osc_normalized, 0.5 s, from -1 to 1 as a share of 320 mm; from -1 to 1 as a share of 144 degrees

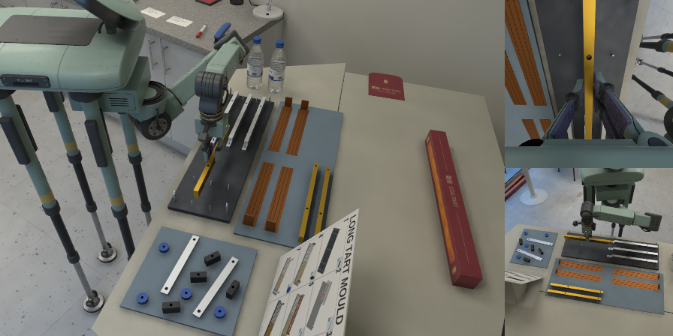R 446 -177 106, 1 0 -100, -97 26 -1, 14. Base. Camera 509 -1084 933, 5 72 -69, 100 -1 5

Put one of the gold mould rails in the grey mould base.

[-0.126, 0.046, -0.101, 0.000, 0.000, 0.000, 1.00, 0.000, 0.000, 0.000]
